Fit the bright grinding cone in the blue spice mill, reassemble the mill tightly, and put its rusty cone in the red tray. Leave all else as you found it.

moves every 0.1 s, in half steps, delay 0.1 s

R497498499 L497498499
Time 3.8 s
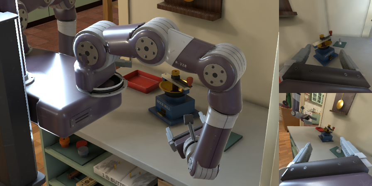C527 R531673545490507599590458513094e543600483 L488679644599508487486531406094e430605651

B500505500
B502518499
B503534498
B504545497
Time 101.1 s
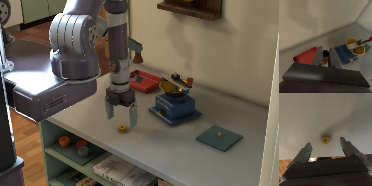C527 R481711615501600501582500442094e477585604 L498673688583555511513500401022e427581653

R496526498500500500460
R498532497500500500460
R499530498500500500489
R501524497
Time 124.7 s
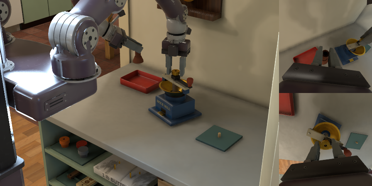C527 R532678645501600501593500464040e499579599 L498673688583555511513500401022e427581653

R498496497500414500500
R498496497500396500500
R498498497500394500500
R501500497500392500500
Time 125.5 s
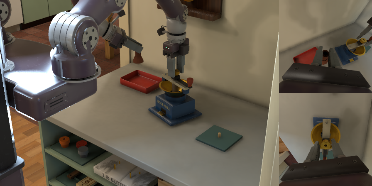C527 R532678644501600500561499579040e499579599 L498673688583555511513500401022e427581653

R499496498500394500500
R499498498500394500500
R501498497500394500500
R500498496500392500500
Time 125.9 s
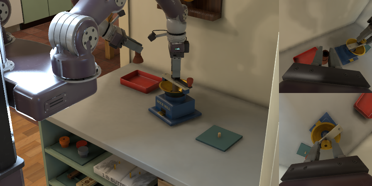C527 R532678644501600501488499599040e499579598 L498673688583555511513500401022e427581653

R498498497499392498500
R499498498499394498500
R499498498500394500500
R499498498500394500500
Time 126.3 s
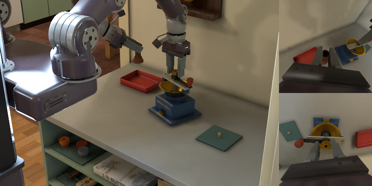C527 R532678644501600501422501562040e499579598 L498673688583555511513500401022e427581653

R499498498500394500500
R499498498499394498500
R498498497499394498500
R496498498500394500500
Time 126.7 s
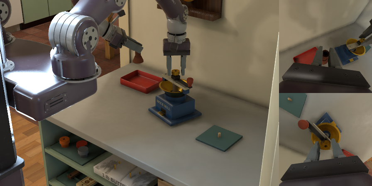C527 R532678644501600501401501489040e499579598 L498673688583555511513500401022e427581653

R499498498500394500500
R499498498500394500500
R499498498499394498500
R499498498499394498500
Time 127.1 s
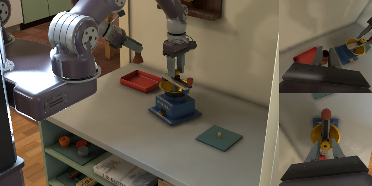C527 R532678644501600501437501422040e499579598 L498673688583555511513500401022e427581653

R497496499500398500500
R496498498500420500500
R498498497500446500500
R499498498500472500500
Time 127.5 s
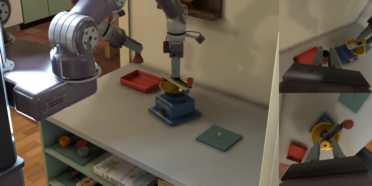C527 R532678644501600500502500400040e499579598 L498673688583555511513500401022e427581653

hold
hold
R498498497500502500460
Re503492505
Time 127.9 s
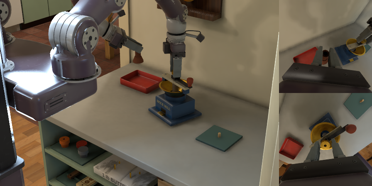C527 R532678644501600500515500401040e499579599 L498673688583555511513500401022e427581653

hold
hold
R500498496500504500500
R500498496502530499500
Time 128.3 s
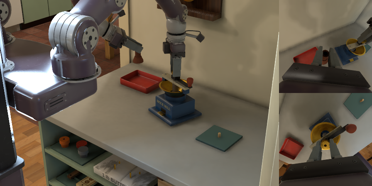C527 R532678645501600500514500401029e499579599 L498673688583555511513500401022e427581653

R500498496502560499500
R500498496500586500500
R500498496501600502500
R500498496501608502500
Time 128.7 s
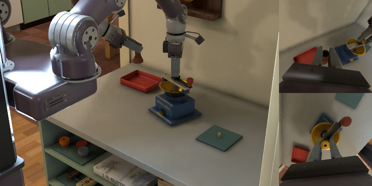C527 R532678645501600500476501403029e499579599 L498673688583555511513500401022e427581653

R500498496500610500500
R500498493500608500500
R500498493502608499500
R500498493500610500500
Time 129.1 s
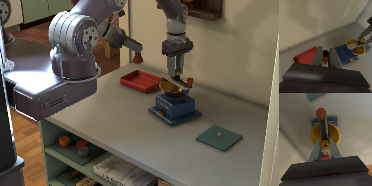C527 R532678645501600501415501447029e499579599 L498673688583555511513500401022e427581653

R500498493500610500500
R498498494500608500500
R497498492500608500500
R497498492500610500500
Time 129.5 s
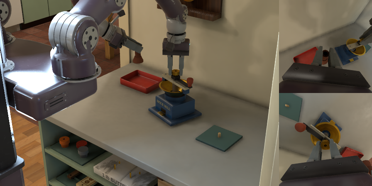C527 R532678645501600501403501523029e499579599 L498673688583555511513500401022e427581653

R497498492500610500500
R497498492500608500500
R497498492501608502500
R497498492501608502500
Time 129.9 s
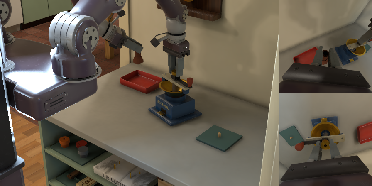C527 R532679645501600501447500585029e499579599 L498673688583555511513500401022e427581653

R496498493501610502500
R496498493501610502500
R496498493501608502500
R496498493501608502500
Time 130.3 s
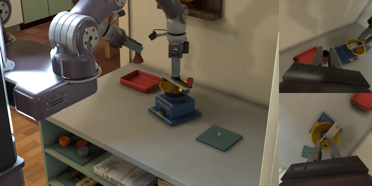C527 R532679645501600500523499597029e499579599 L498673688583555511513500401022e427581653

R496498493502610499500
R497498495502610499500
R497498495500608500500
R497498495500608500500
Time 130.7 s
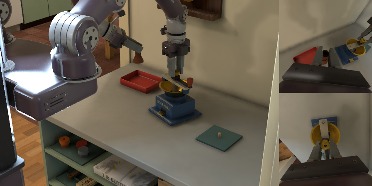C527 R532679644501600500585499552029e499579598 L498673688583555511513500401022e427581653

R497498495502606499500
R497498495502592499500
R497498495500572500511
R497498495500540500500
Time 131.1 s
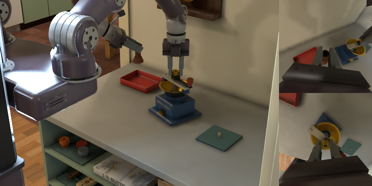C527 R532679644501600501598499482029e499579598 L498673688583555511513500401022e427581653

R498498497500516500500
hold
R499498498500500500500
R499498498
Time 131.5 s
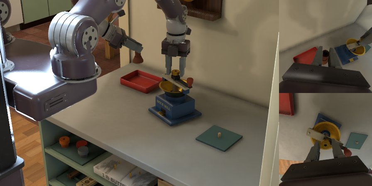C527 R532679644501600501593499464040e499579598 L498673688583555511513500401022e427581653

hold
hold
R498498497500456500500
R499498498500414500500
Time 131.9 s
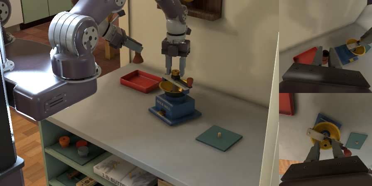C527 R532679644501600500595499467040e499579598 L498673688583555511513500401022e427581653

R499498498500396500500
R499498498500394500500
R498498497500392500500
R499496498500392500500
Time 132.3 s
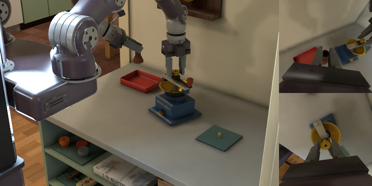C527 R532679644501600501591499541040e499579598 L498673688583555511513500401022e427581653

R499496498500394500500
R499498498500394500500
R501498497500394500500
R501498497500394500500
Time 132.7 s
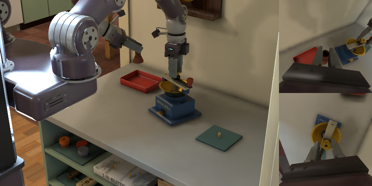C527 R532679644501600501536499593040e499579598 L498673688583555511513500401022e427581653

R499498498500394500500
R499498498499394498500
R499498498499394498500
R499498498500394500500
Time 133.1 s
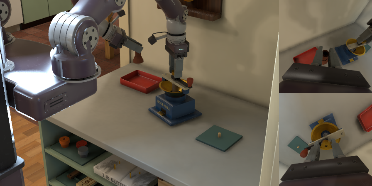C527 R532679644501600501460500592040e499579598 L498673688583555511513500401022e427581653

R499498498500394500500
R498498497500394500500
R499496498499394498500
R499496498499394498500
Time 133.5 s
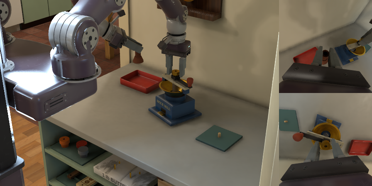C527 R532679644501600501407500537040e499579598 L498673688583555511513500401022e427581653

R499498498500394500500
R499498498498394501500
R499498498499394498500
R499498498499394498500
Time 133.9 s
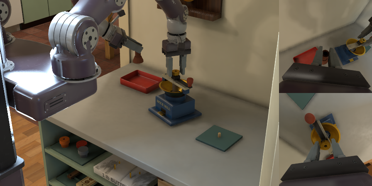C527 R532678644501600501408501461040e499579598 L498673688583555511513500401022e427581653

R498498497500394500500
R499498498500394500500
R499498498500394500500
R497498499500398500500
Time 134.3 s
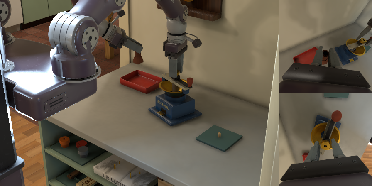C527 R532679644501600501462501408040e499579598 L498673688583555511513500401022e427581653

R496498498500418500500
R498498497500446500500
R499498498500472500500
R499498498
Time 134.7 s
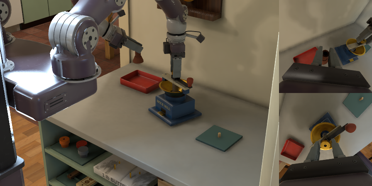C527 R532679644501600500513500401040e499579598 L498673688583555511513500401022e427581653

hold
R498498497502502499460
hold
hold
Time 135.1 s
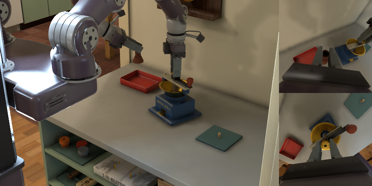C527 R532679645501600501514501401029e499579598 L498673688583555511513500401022e427581653

R498498497500500500500
R498498497500506500500
R498498497500532500500
R501498497500562500500
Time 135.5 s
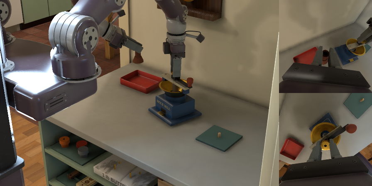C527 R532679645501600501510501401028e499579598 L498673688583555511513500401022e427581653

R501498497500588500500
R500498496500604500500
R500498496500610500500
R500498496500612500500
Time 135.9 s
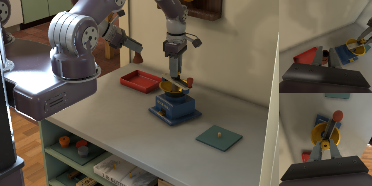C527 R532679645501600501447501415028e499580598 L498673688583555511513500401022e427581653

R500498496500612500500
R500498496502612499500
R500498496502612499500
R500498496502612499500
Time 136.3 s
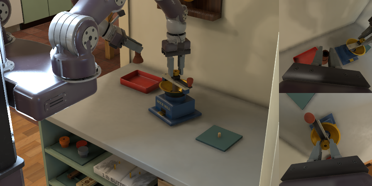C527 R532679645501600500402501481028e499580598 L498673688583555511513500401022e427581653

R500498496500610500500
R500498496500612500500
R500498496502612499500
R500498496502612499500
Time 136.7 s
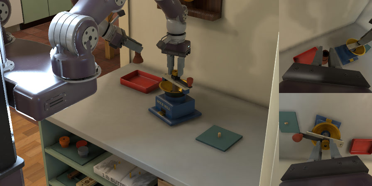C527 R532679645501600500419501558028e499580598 L498673688583555511513500401022e427581653

R498498494501612502500
R498498494501612502500
R498498494500610500500
R498498494500612500500
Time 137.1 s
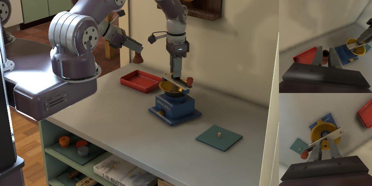C527 R532679645501600500487500599028e499580598 L498673688583555511513500401022e427581653

R498498494502612499500
R497498495502612499500
R497498495501610502500
R498498497501604502500
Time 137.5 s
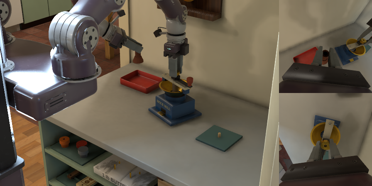C527 R532679645501600500563499578028e499579598 L498673688583555511513500401022e427581653

R498498497500568500500
hold
hold
hold
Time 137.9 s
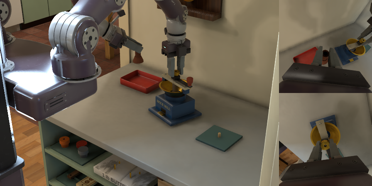C527 R532679645501600500588499547028e499580598 L498673688583555511513500401022e427581653

R498498497500540500500
R498498497500574500500
R498498497500558500500
R498498497502524499500
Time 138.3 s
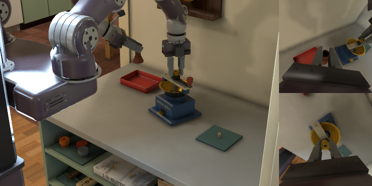C527 R532679644501600500598499518028e499580598 L498673688583555511513500401022e427581653

hold
hold
R498498497500502500522 L500496507500496500500
R498494497 L499498517500494500500
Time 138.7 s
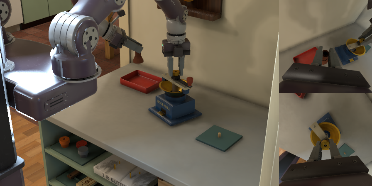C527 R532679644501600501599499514028e499580598 L498673688583555511513500401022e427581653

R498480497 L501516535500488500500
R498464497500502500504 L503540548500482500500
R497460488 L505560559502476499500
R494462476500502500540 L504570564501474497500
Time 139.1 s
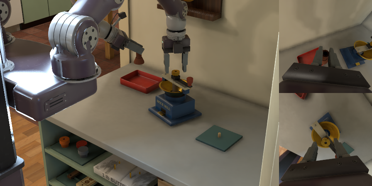C527 R531674644501600501599499513054e498577598 L499679697581555519523500403022e428586655

R488466453500504500500 L501570557499474498500
R485468436500506500500 L499564543500478500500
R483474437498506501500 L499546524503484501500
R487482451498504501500 L498530511502490499500
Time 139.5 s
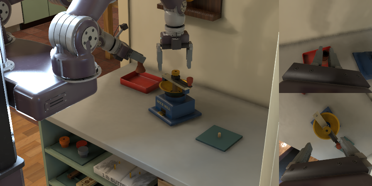C527 R529668634502600501600498509094e497566592 L500694708578555531538499407022e429604657

R494492473 L498514501
L499504498500498500500
R499498498
hold
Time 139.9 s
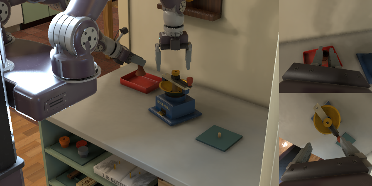C527 R528666630501600501600499508094e496561589 L500697709577555534541500409022e429609656

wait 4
L499496498
hold
hold
L498518497
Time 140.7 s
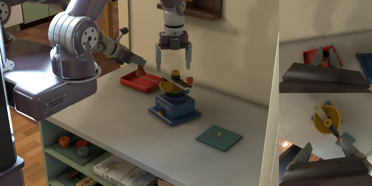C527 R528666630501600500600499508094e496561589 L500696709577555534541500409022e429609656

L498540497
L498550497
L499544498
L499534498
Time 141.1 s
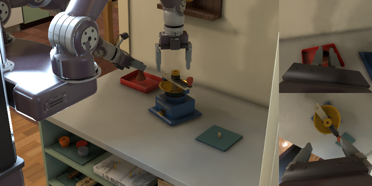C527 R528666630501600501600499508094e496561589 L500703709577555534541499409022e429616656

L498522497
L496508498
L496504498
hold
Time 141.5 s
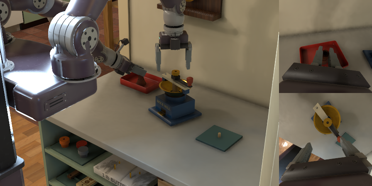C527 R528666629501600501600499508094e496561589 L500708709577554534541500409022e429623655

hold
L498500497
L498500497500500500519
L498498497
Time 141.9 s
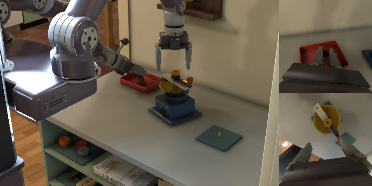C527 R528666630501600500600499508094e496561589 L500708709577555534541500409027e429623655

hold
hold
L498494497
L498482497
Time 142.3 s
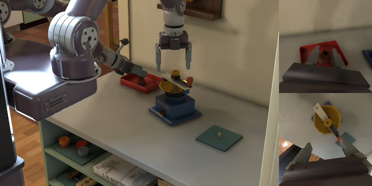C527 R528666630501600501600499508094e496561589 L500708709577555534541500409041e429622655

L496466498
L493456497
L486452493500500500531
L466450484
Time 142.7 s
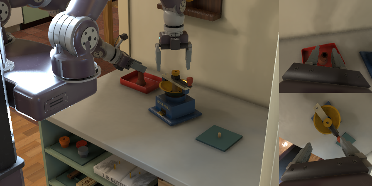C527 R528666630501600500600499508094e496561589 L499702709577554534541500409041e429616656

L448446474498500501540
L437448469498500501522
L434454469
L446466475500502500500
